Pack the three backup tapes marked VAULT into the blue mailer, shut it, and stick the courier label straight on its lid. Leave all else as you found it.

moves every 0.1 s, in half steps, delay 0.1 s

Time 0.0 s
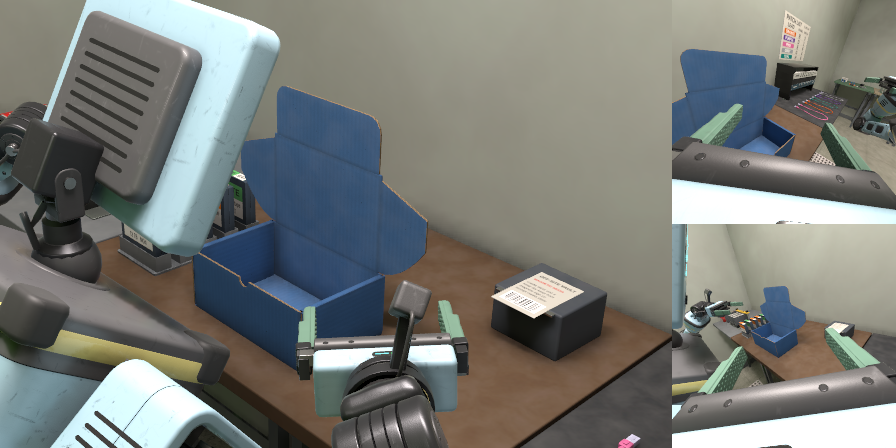C525 R514610432497508600600494503110e540679380 L451616539598508482481506402110e337658562

hold
R501496498e485502465 L500496500
R501484498e462494421 L498484499e500486500
R499468497e463476428 L497468496e501472498
R496456498501500498500e479460462 L499454497e503462499
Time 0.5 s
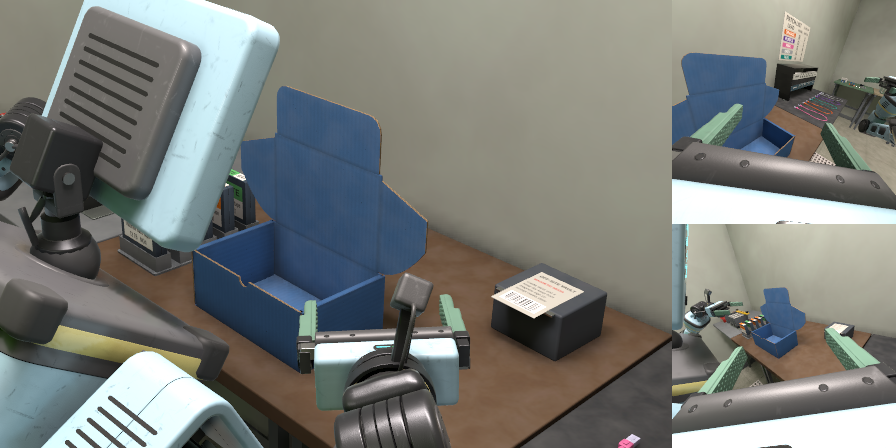C525 R514608432497508600600494503110e536678372 L451613539598508482481506402110e337657562

R499448502e492450480 L502448501501500498500e508456502
R502448501e497448485 L502448501e510458503
R501452498e497452489 L500450500e508460502
R498456499e495458493 L498456499e504460500
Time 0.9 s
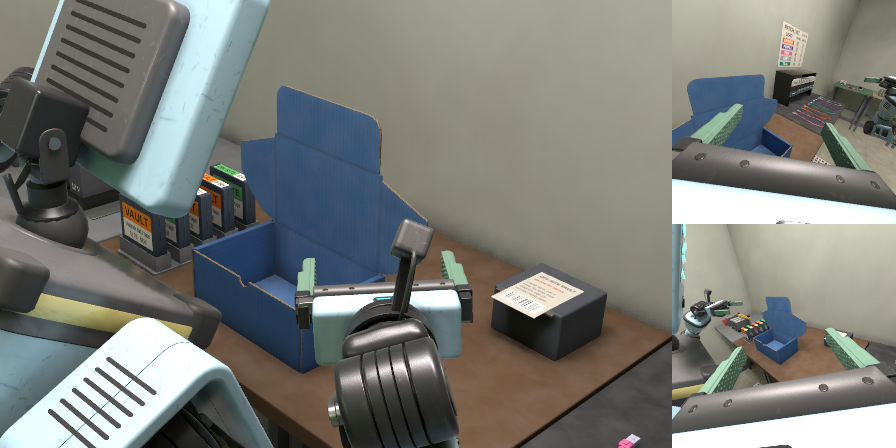C525 R513596432497508600600493503110e533667365 L451602538598507482481507402110e339648562

R500458500e496460495 L500458500e503460499
R500460500e496460495 L500460500e503462499
R502460501e497460494 L500460500e504464500
R502462501e496464495 L500464500e503466499
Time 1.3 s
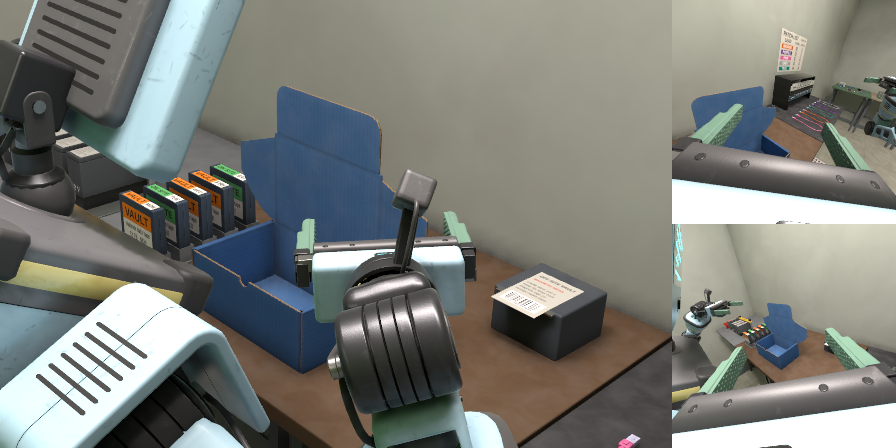C525 R513587432497507600600494503110e532658363 L451592538598507482481507402110e340639562

R500466500e492468498 L501468503e502468496
R501476503e487480502 L503478504499500502500e498472492
R503490504499500502500
hold
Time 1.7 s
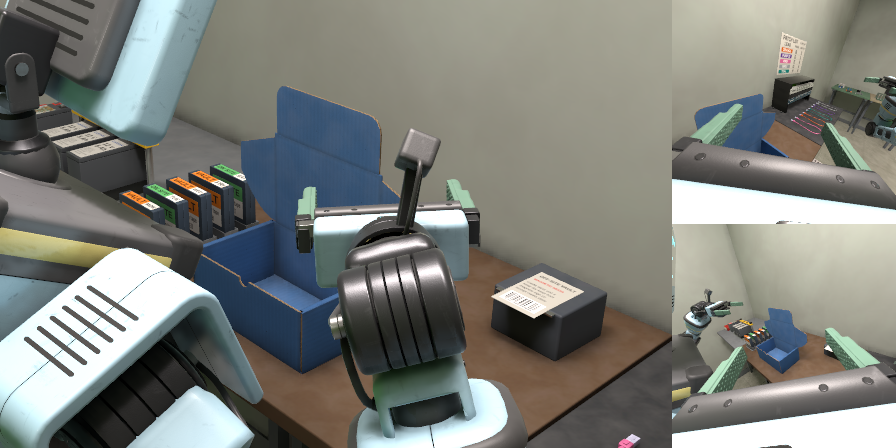C525 R514580432497507600600494503110e531651363 L451586539598508481481507402110e340632561

R500502500
hold
hold
hold
B500503499
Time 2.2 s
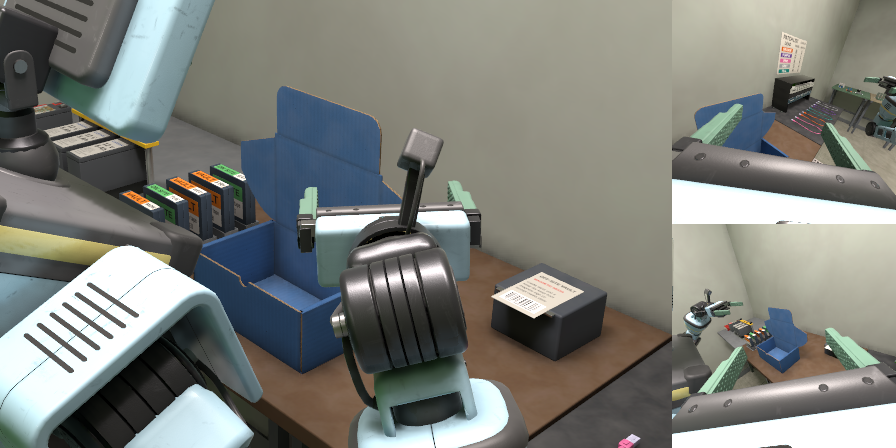C525 R514581432497508600600494503110e530651363 L451587539598508481481507402110e340632561

B499509497
B499516495
L495500504 B498523494
B498529492
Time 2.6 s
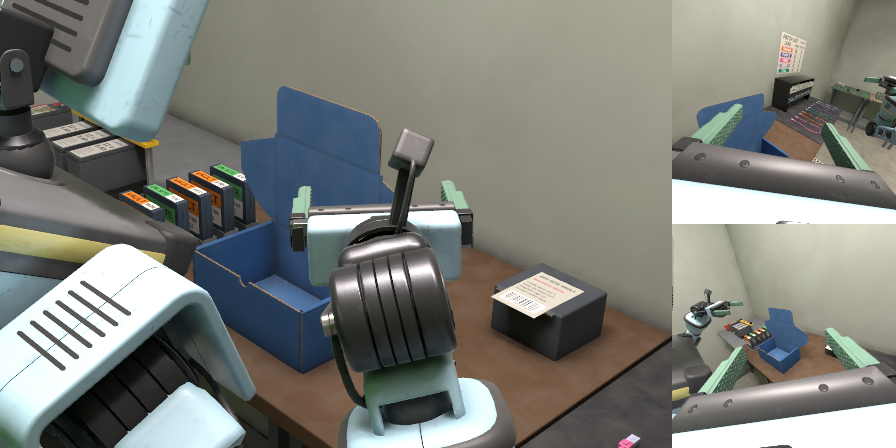C525 R511581433498508600600495503110e527651364 L450587540598508481480507402110e338632564

B498532491
B498532491
B498531491
B498529491
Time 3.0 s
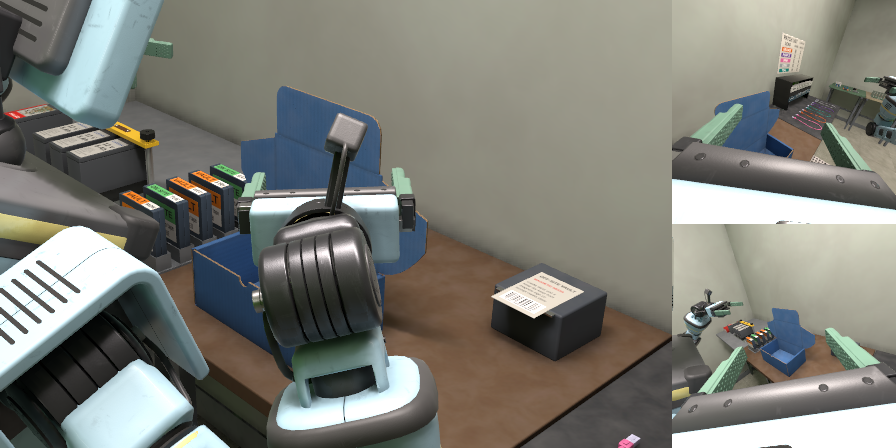C525 R501581440500508600600494500110e515651370 L442587549597508478478507403110e331632575

B498525493
B498519495
B499512497
hold
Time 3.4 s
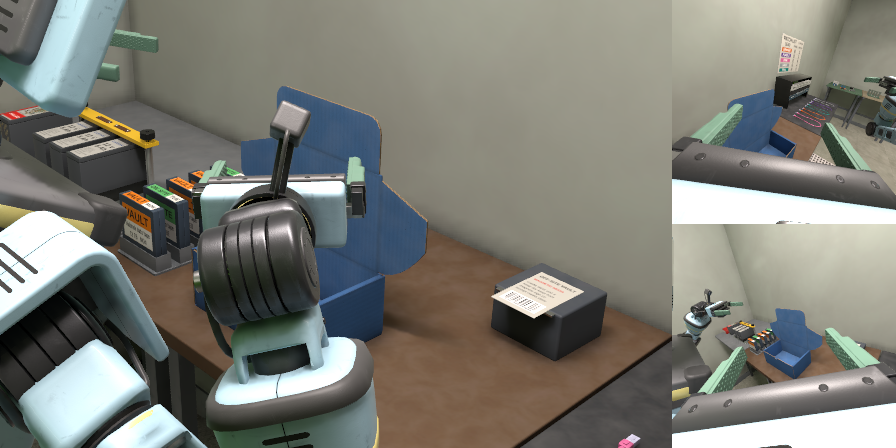C525 R492581445503508600600494498110e505651375 L436587555597508476476506403110e326632584

hold
hold
hold
hold
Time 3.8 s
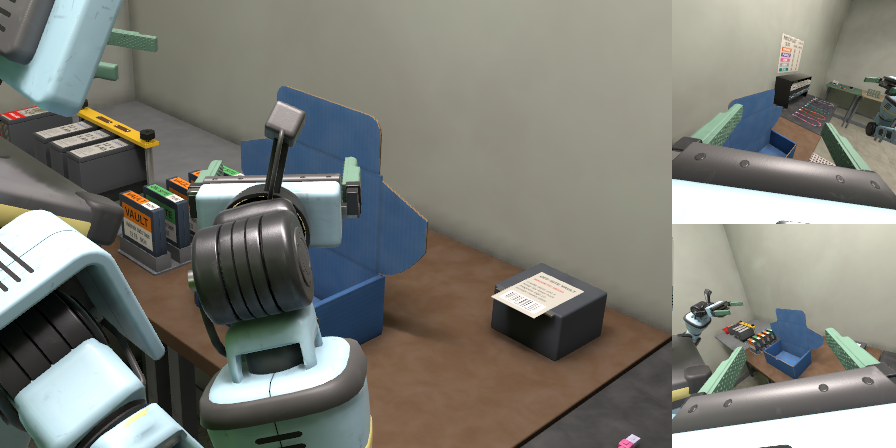C525 R492581445503508600600495498110e504651375 L436587555597508476475507403110e325632584

hold
hold
hold
R502510517502492496500 L499512506502502505460
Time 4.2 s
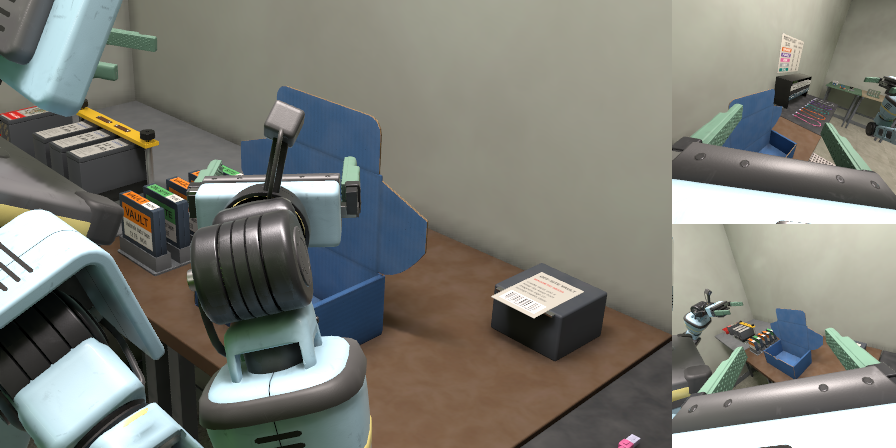C525 R492581446503508600600494498110e504651375 L436587555597508476475507403110e325632584

R505522537502484492500 L498524512506504510460
R508534554502476488500 L499534520508506515460
R509540564502470483500 L497542523510508519460
R510540571503468481500 L496550525511510522460
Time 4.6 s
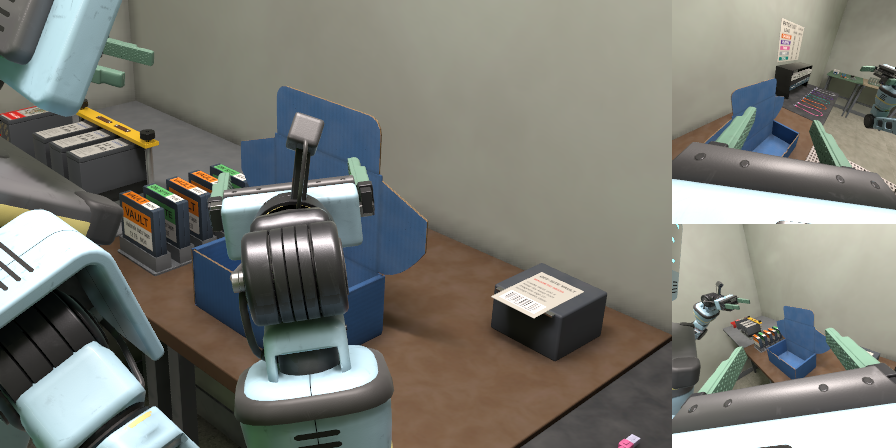C525 R493586454489507599598487512110e504656380 L435592559595517473471509405069e325632584

R511538574502470479500 L495552527512510524473
R509538577497472476500 L494552528512510524500
R507536581493474474500e527488544 L494550528513510523500
R507534585489478474500e535474546 L494552528512510524500
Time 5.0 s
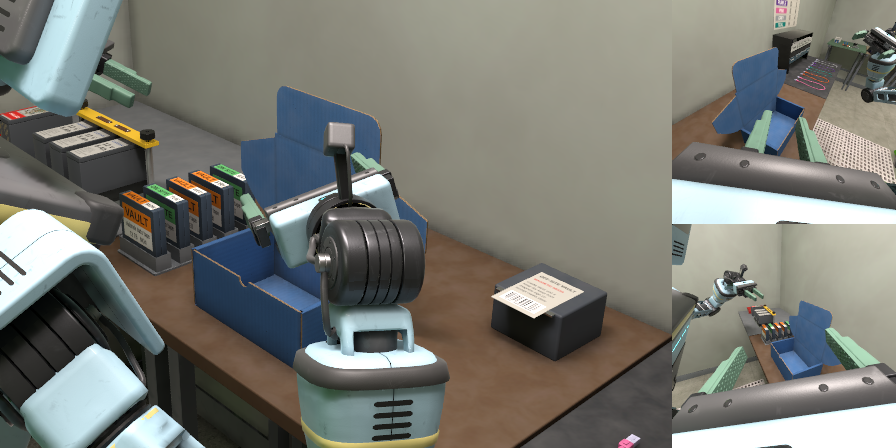C525 R495595471467511594590472534110e505660389 L434604565588536468462511408034e326633584

R507534590485482474500e540460548 L494552528512510524500
R504534590477486474500e544448553 L492550528511510522500
R501532589472492476500e543442564 L492552528510510523500
R497528587471496478500 L491552529512510524500
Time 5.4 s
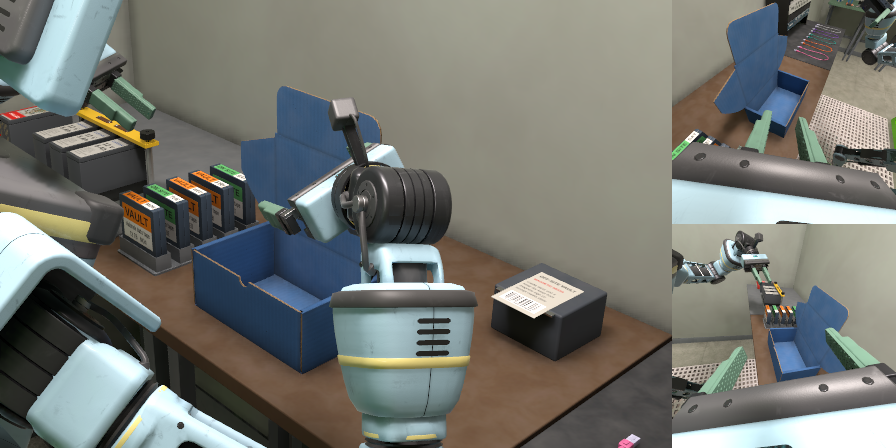C525 R495602490458530586577461551110e514652401 L432615571577554465453512413034e328632586

R496528584467498480500 L493550530513510523500
R495526579465502484500 L493550530513510523500
R494524576465504484500 L491550529512510524500
R491524572465504486500 L491550529512510524500
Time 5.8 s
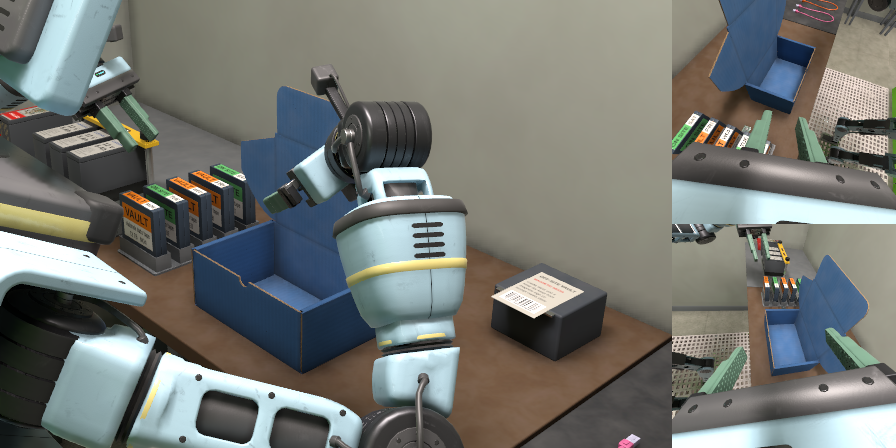C525 R494609509462555575571465562110e521640418 L431626577563569465444510418034e333632587

R489524571464506488500 L491550529513510523500
R487524572464506490500 L491550529513508523500
R483526570464506492500 L491550529512508524500
R481526569463504494500 L493548530512510524500
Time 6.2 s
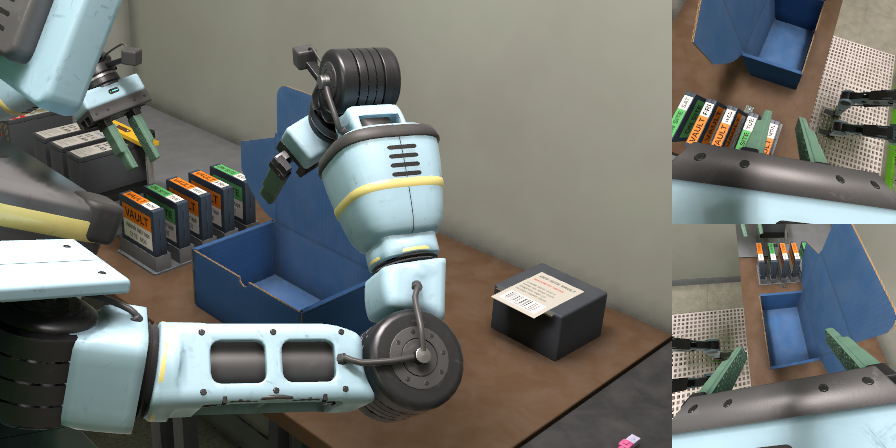C525 R491614525470576557570477568110e521628438 L428637584547582468436507423034e338633588

R480526571464504495500e473436581 L490548531513510523500
R479526570467506494500e468438574 L491544529512510520500
R480522564469506495500e460440576 L491538525510508519500
R485518551474504498500e464450556 L495528518509506514500
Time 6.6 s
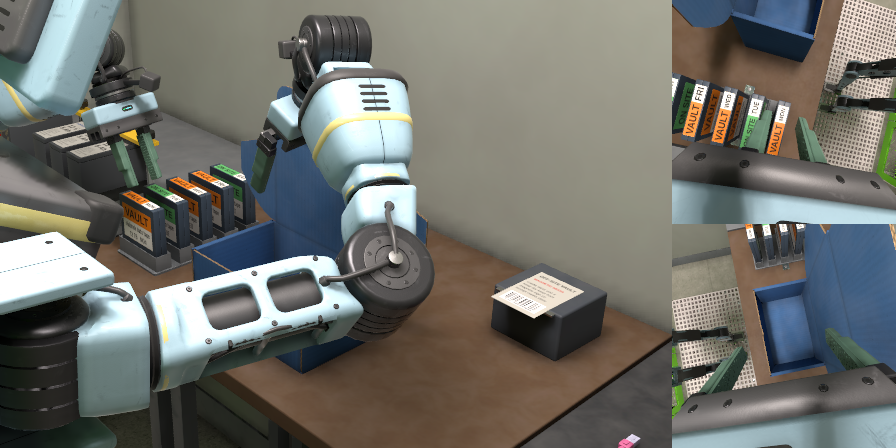C525 R487620540475590535571493570110e515615456 L427647590530591473430502429034e343633589

R490512536483502498500e472464540 L496518512506504510500e505490503
R495504518492500498500 L499508506
R498502504
L500500500
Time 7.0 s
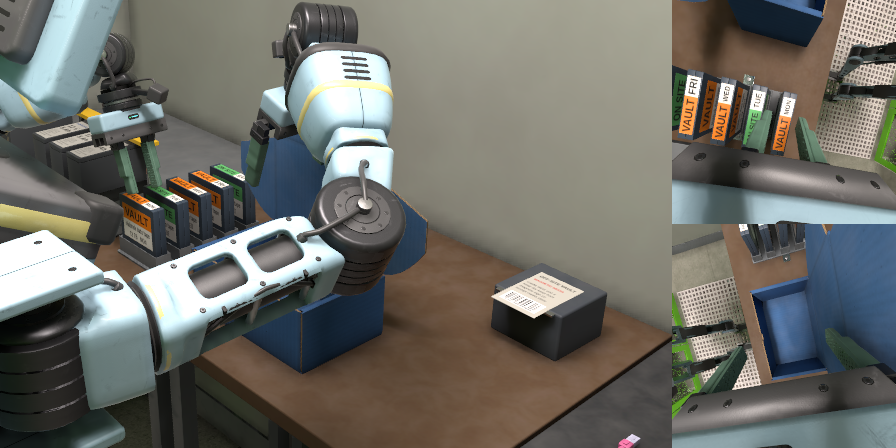C525 R484623547476594524572500570110e508607466 L426651593524594475428500431034e345632590

hold
L498502499
L498516499
L497532496
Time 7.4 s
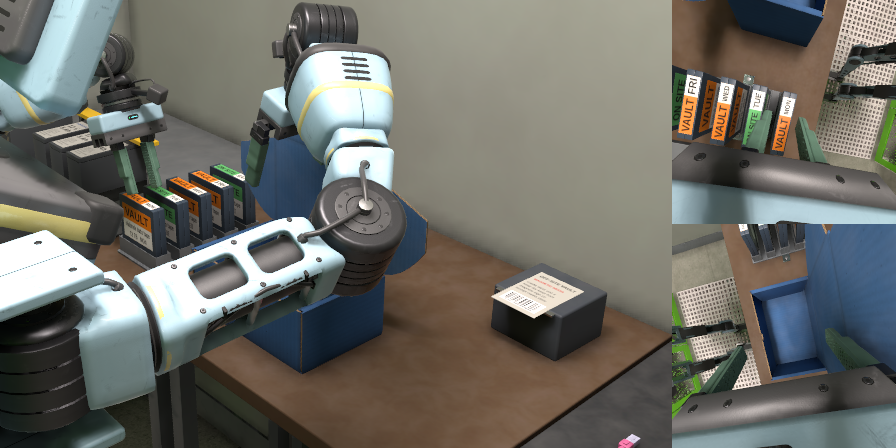C525 R485623547476594524572500570110e508607466 L426651593524594475428500430034e345632590

L497542496
L498542499
L498536499
L500528500
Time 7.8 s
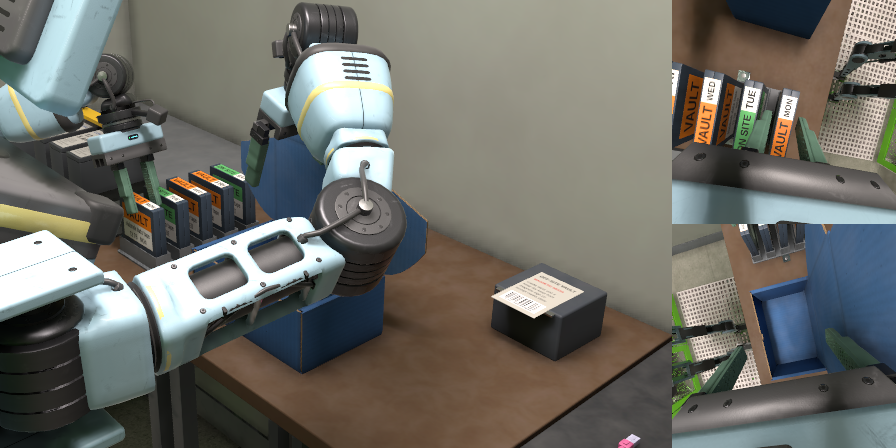C525 R485623547476594524572500570110e508607466 L425660592524594475428500431034e342635589

L500516500
hold
hold
L500500500500500500466
hold
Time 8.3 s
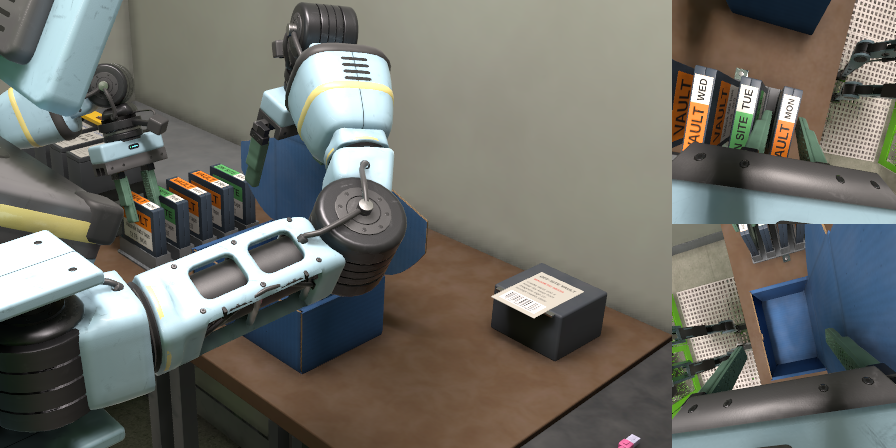C525 R485623547476594524572500570110e508607466 L425663592524594475428500430034e341636588

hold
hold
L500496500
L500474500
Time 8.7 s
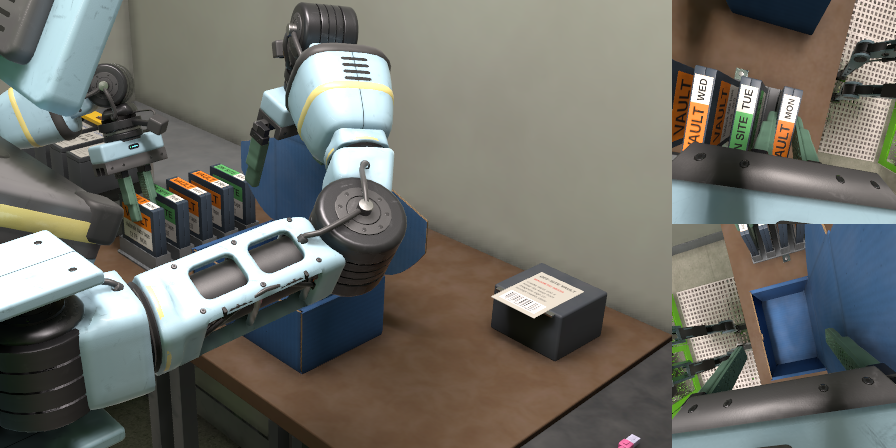C525 R485623547476594524572500570110e508607466 L425663592524594475428500430021e341636588

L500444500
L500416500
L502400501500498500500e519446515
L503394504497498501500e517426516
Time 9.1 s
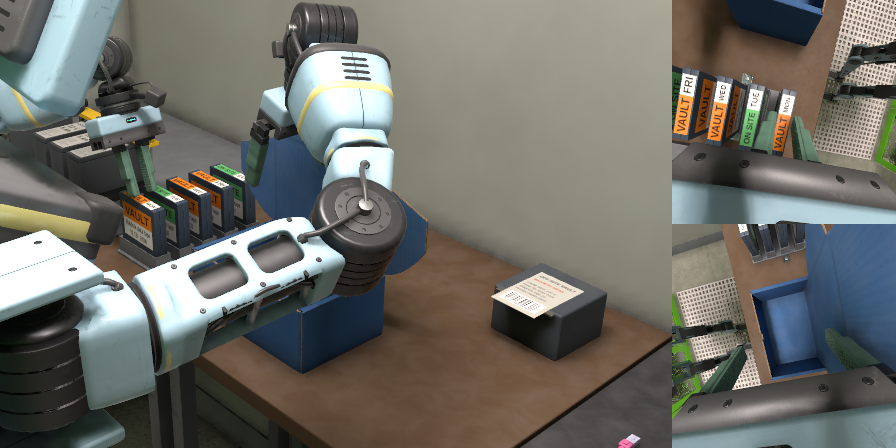C525 R485623547476594524572500570110e508607466 L425649592524594475428500430022e344633590

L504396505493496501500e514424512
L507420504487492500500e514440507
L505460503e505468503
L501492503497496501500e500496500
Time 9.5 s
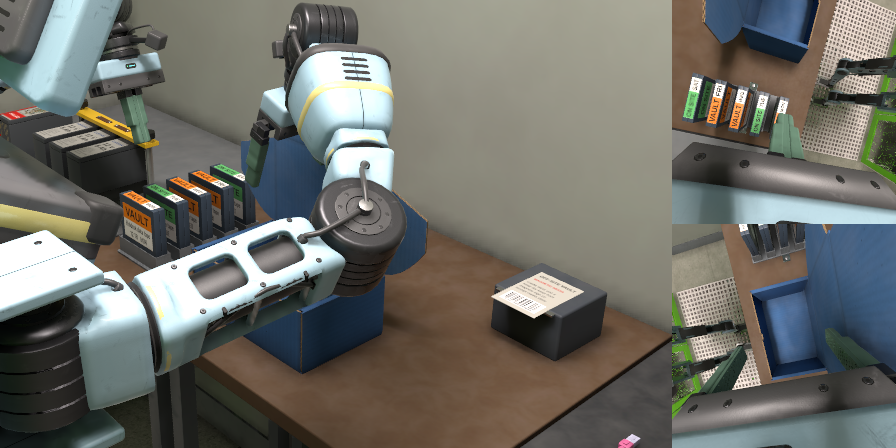C525 R485623547476594524572500570110e508607466 L427630593525592471431496427000e348618592

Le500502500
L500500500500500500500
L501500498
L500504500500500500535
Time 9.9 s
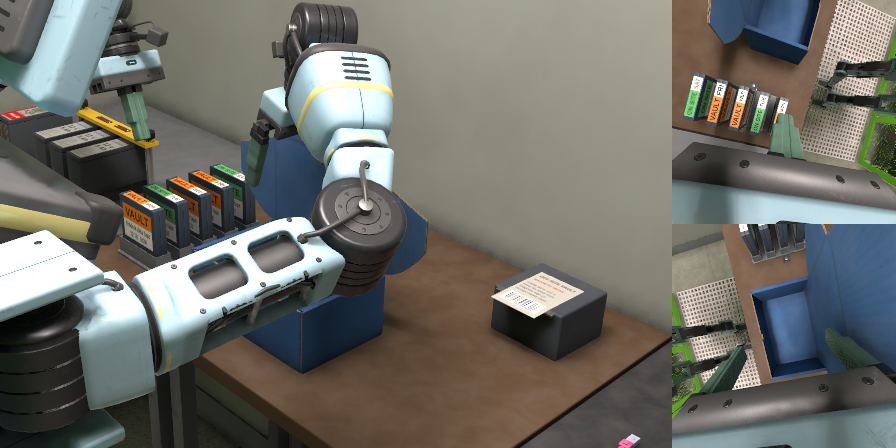C525 R485623547476594524572500570110e508607466 L426630593525592471432495427000e348617592

L498522499503502499500
L496542498504504500500
L495560497506506501500
L496570495507506499500
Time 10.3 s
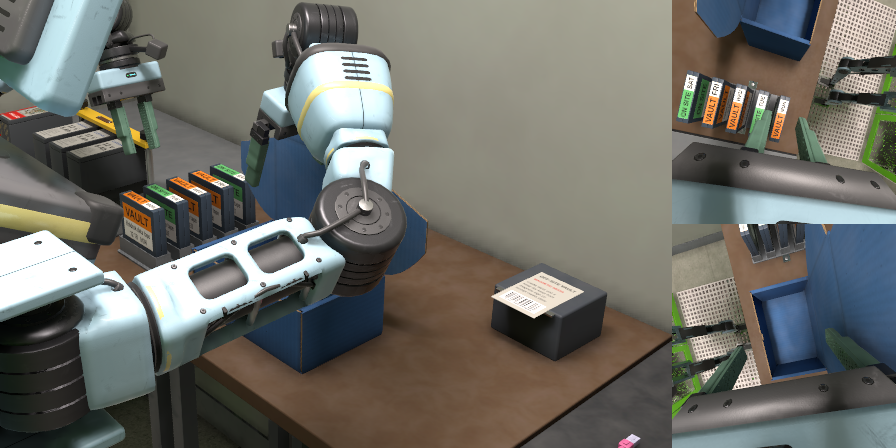C525 R485623547476594524572500570110e508607466 L426636593524593472430497428035e346618592

L497560496505504498500
L496540498504504500500
L498520499
hold
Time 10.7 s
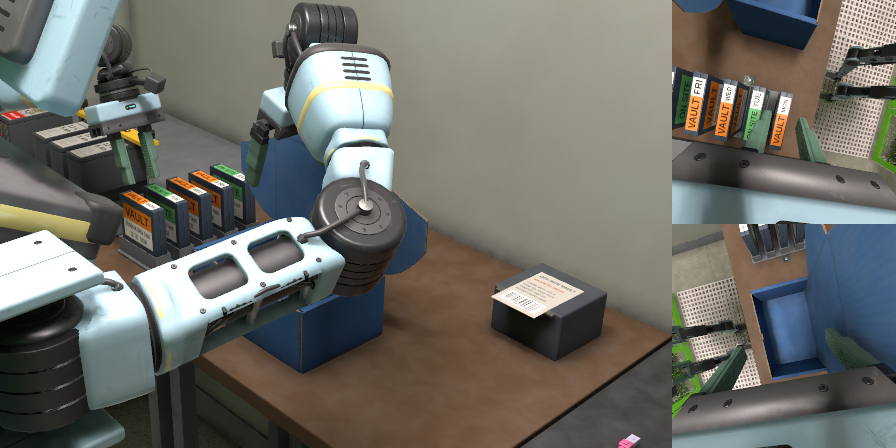C525 R485623547476594524572500570110e508607466 L425647592523594475428500431035e342623591

hold
L500500500
L500504500
L500522500
L500540500
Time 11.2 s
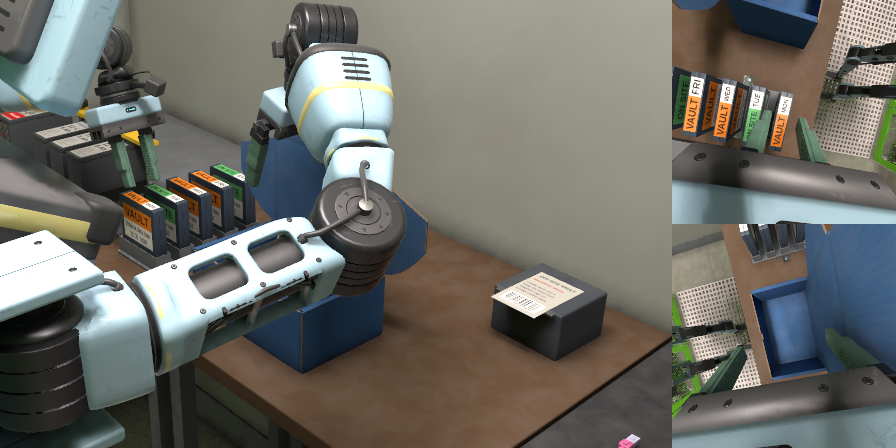C525 R485623547476594524572500570110e508607466 L425648592524594475428500431035e342623591

L500552500
L502554501
L500548500
L500536500
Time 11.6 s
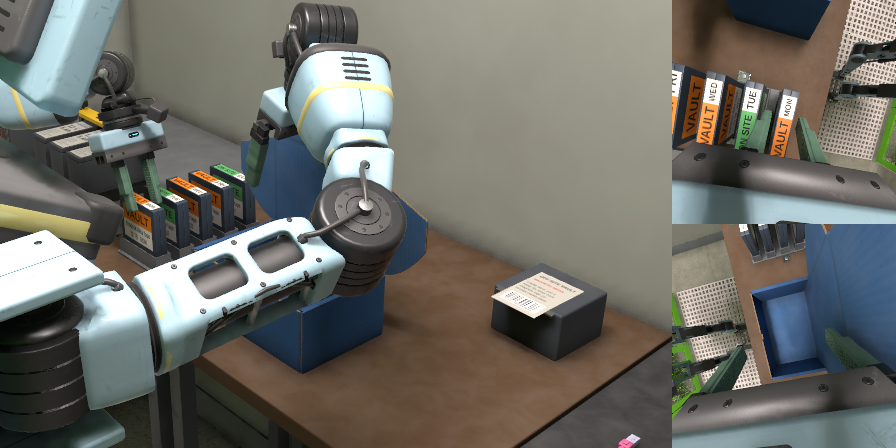C525 R485623547476594524572500570110e508607466 L426660592523594475428499431035e340626590

L500520500
hold
hold
L500500500500500500465
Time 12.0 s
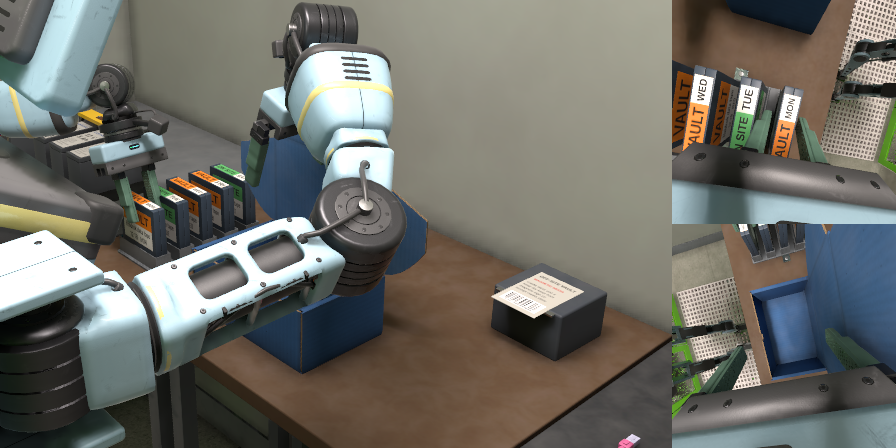C525 R485623547476594524572500570110e508607466 L425663592523594475428500431035e339628590

hold
hold
hold
L500496500
L500474500
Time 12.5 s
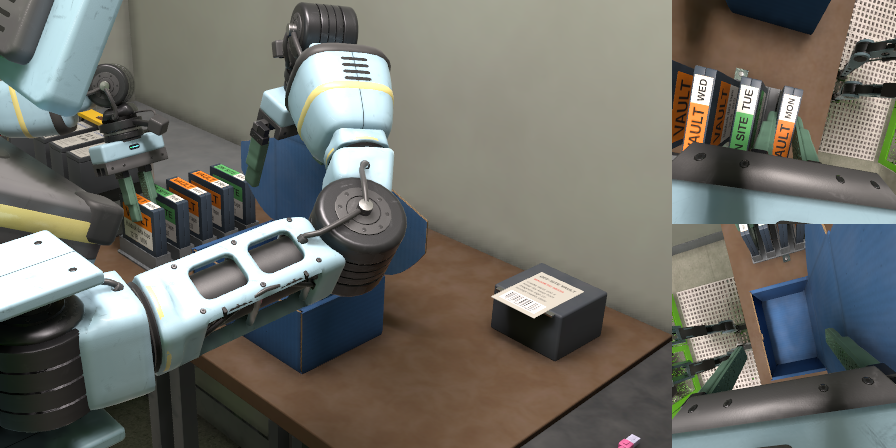C525 R485623547476594524572500570110e508607466 L425663592523594475428500431021e339628590

L500444500
L500416500
L502398501e520464509
L503392504498498499500e525458509
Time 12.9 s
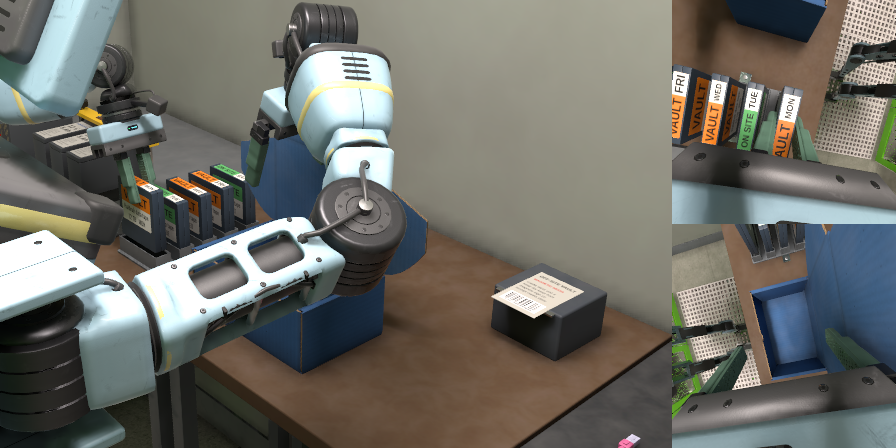C525 R485623547476594524572500570110e508607466 L425652592524594475428500431021e341625591

L505394503494494499500
L509408505484488501500
L512428507475484500500e531470505
L517454507470480500500e517474502
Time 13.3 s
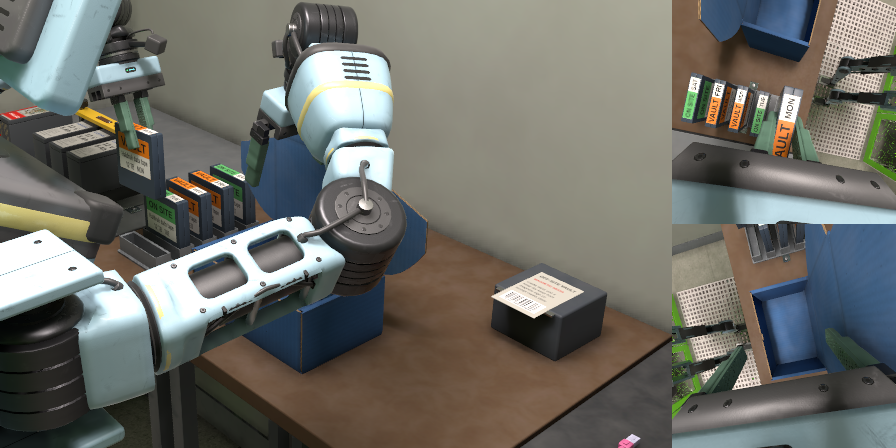C525 R485623547476594524572500570110e508607466 L427630593525592471431495427021e348617592

L518476505470478500500e511488501
L519490503469478499500
L520498501469478499500
L522502498470478500500
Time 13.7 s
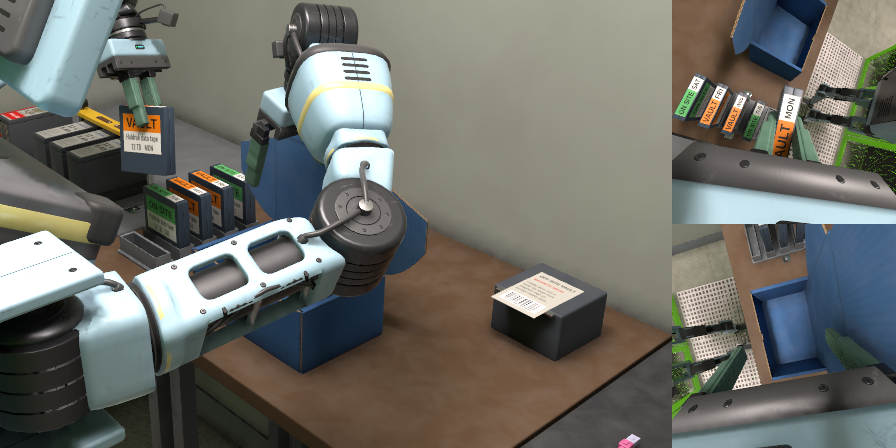C525 R485623547476594524572500570110e508607466 L430624594531584455444478421021e351614593

L523504494470480500500
L525506491469478499500
L528510490468478501500
L529512488468478501500
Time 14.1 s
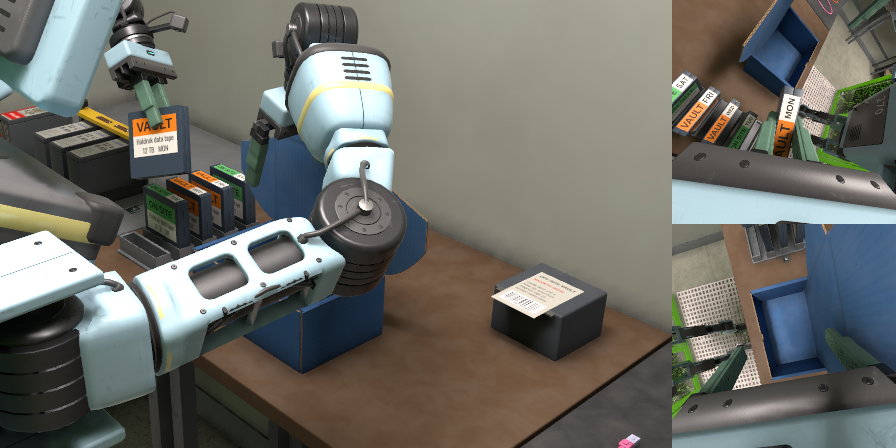C525 R485623547476594524572500570110e508607466 L436625593539572442457459420021e352617593

L532512483469478499500
L534512479470478500500
L535512478470480500500
L535510476469478499500
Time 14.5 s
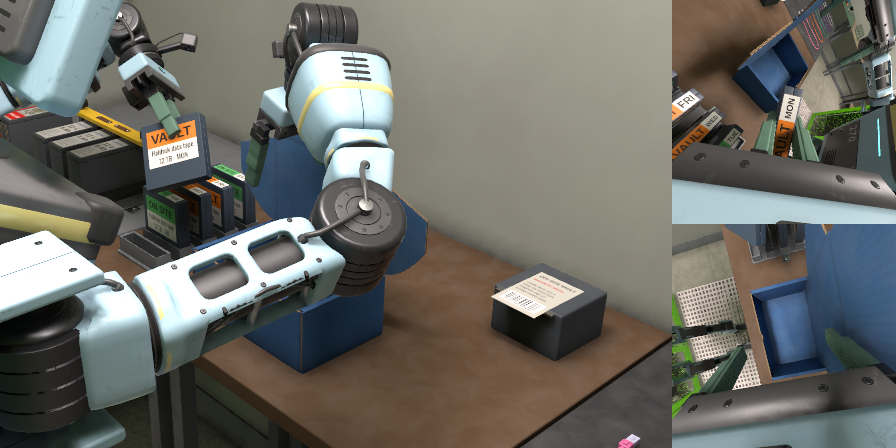C525 R485623547476594524572500570110e508607466 L443627589549557434471440426021e351623592

L537510472469478499500
L539508469469478499500
L542508468468480501500
L541508465468480501500
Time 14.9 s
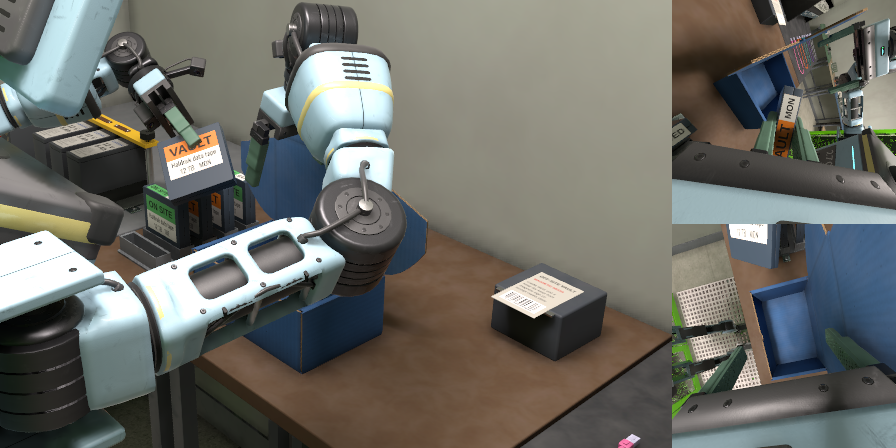C525 R485623547476594524572500570110e508607466 L451630583560541432482424438021e350628591

L543506462469478499500
L541504461470478500500
L542504459470478500500
L543504457469478499500
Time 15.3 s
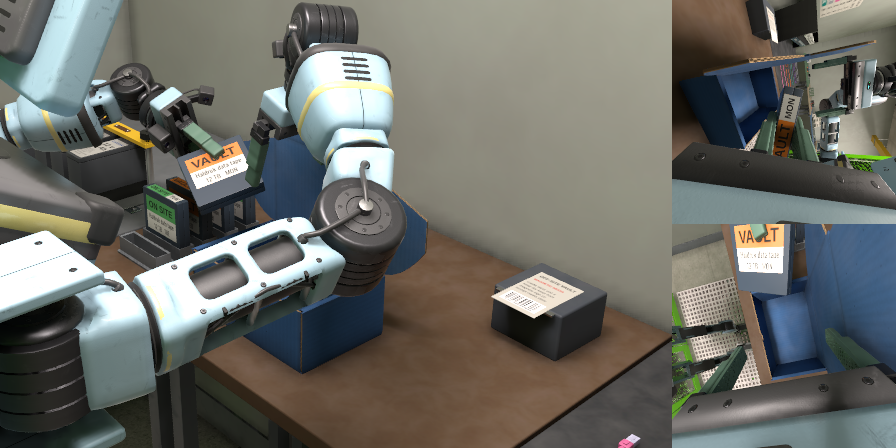C525 R485623547476594524572500570110e508607466 L461631575571526435491411455021e349634590

L541502456469478499500
L541502456469480499500
L540502458469480499500
L538504459470478500500
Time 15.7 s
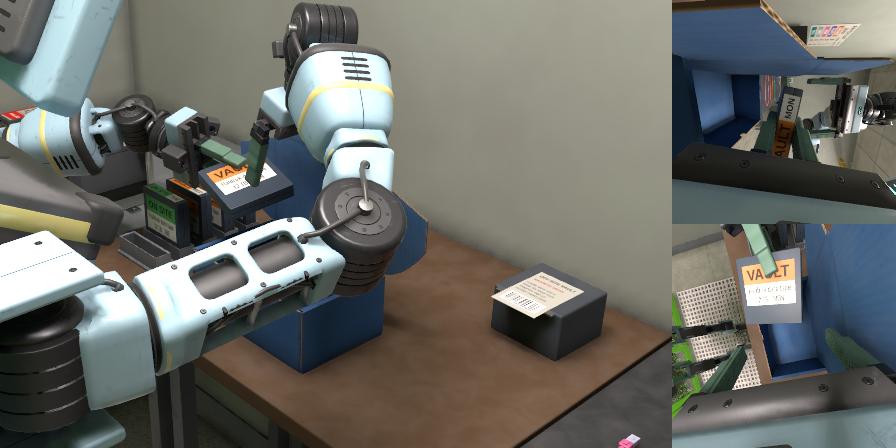C525 R485623547476594524572500570110e508607466 L470632565581512443497403477021e350639589

L532502460472480501500
L526502468478486499500
L517500480485490499500
L507500490493494501500
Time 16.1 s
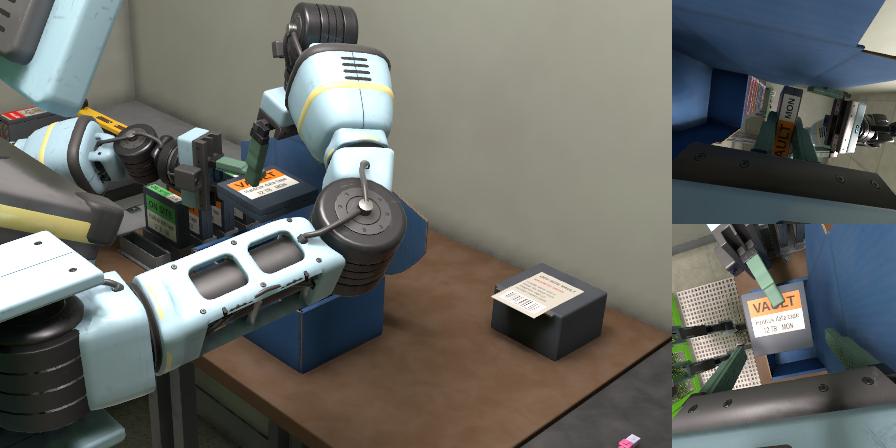C525 R485623547476594524572500570110e508607466 L477633557589501454500400497021e352642588

hold
hold
L500500500498500499500
hold
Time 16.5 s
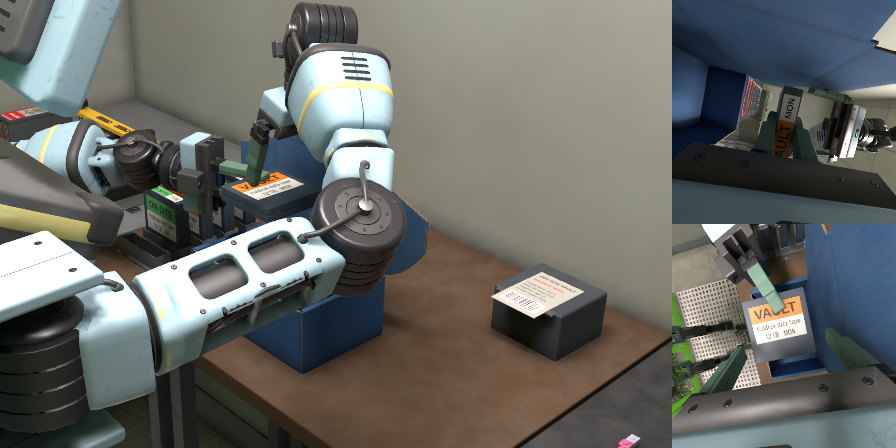C525 R485623547476594524572500570110e508607466 L478633555590501456500400500021e353641588

hold
R491516504
R481532510500498500500
R477540513
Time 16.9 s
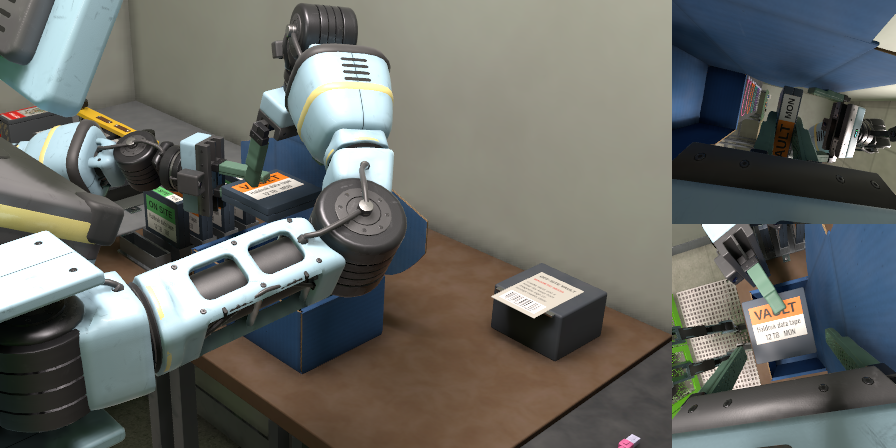C525 R484624547476594524572500570110e508608466 L478633555590500456500400500021e353641588

R483538511
R488536510 L500498500
R492530507
R494516503
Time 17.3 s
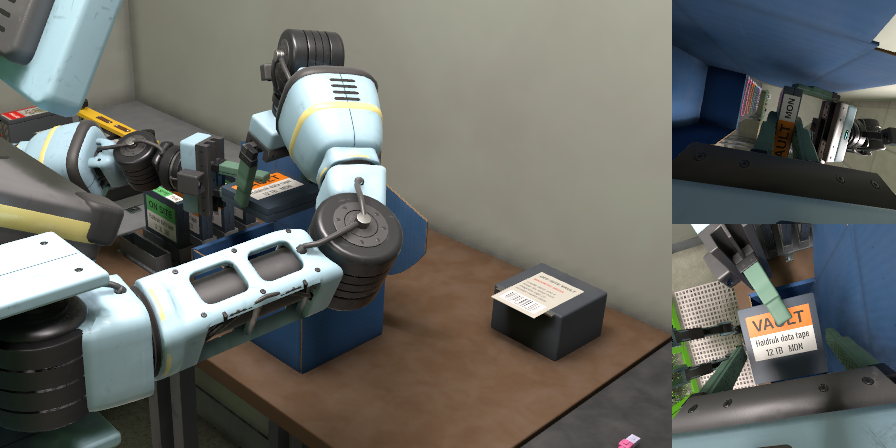C525 R480632549476594524571500570110e508613467 L478633556590500456500400500021e353641588

hold
R500500500
R500500500500500500460
R500500500500500500460
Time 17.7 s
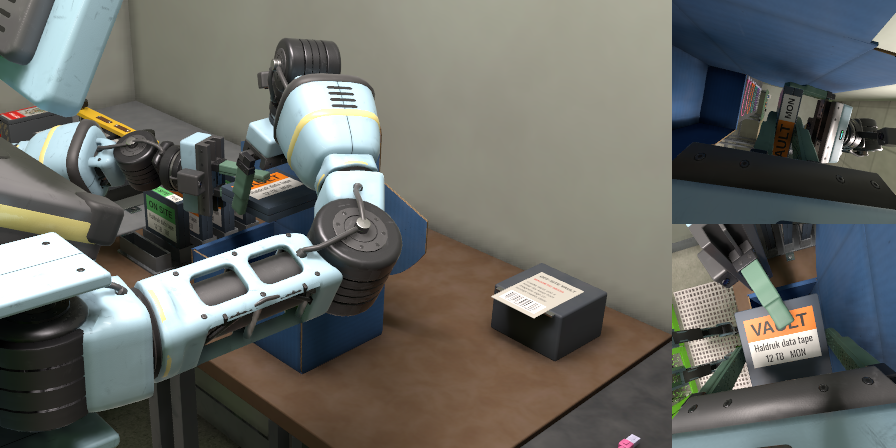C525 R479634550476594524571500570110e507614468 L478633556590500456500400500021e353641588

R500500500500500500460
R500500500500500500490
R500500500500500500490 L500500500500500500515
R500500500500498500490
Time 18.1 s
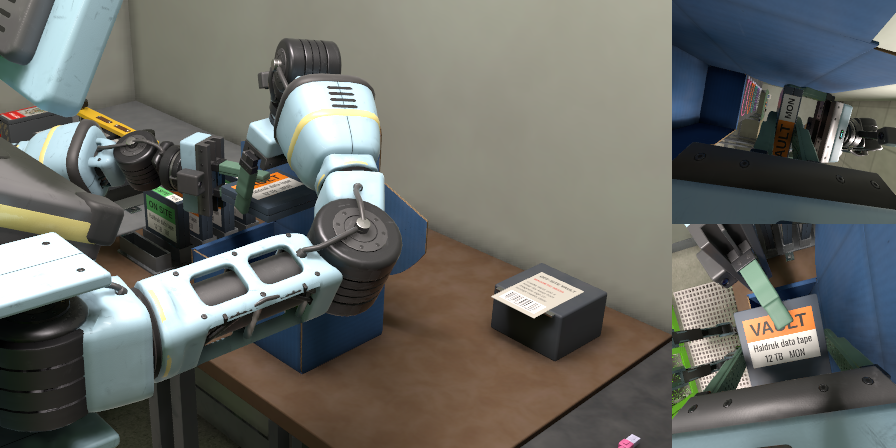C525 R479634550476594524571500570101e507614468 L478633556590500456500400500021e353641588

L500500500
R500498500500500500500
L496500503
L481500519
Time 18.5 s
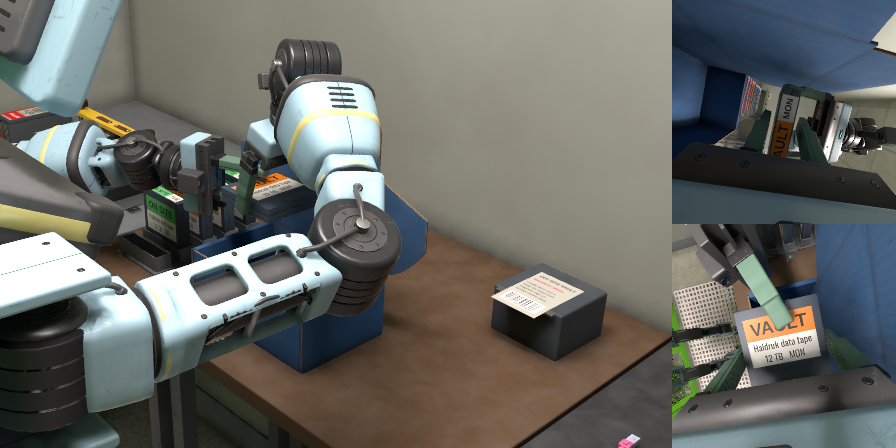C525 R479635550476594524571500571101e507614468 L478633556590500456500400500036e353641588

R500502500 L465502536503502499500
R504524502 L456502545514510499500
R508550502 L456502545525518500500
R511576501 L463502539530522500500
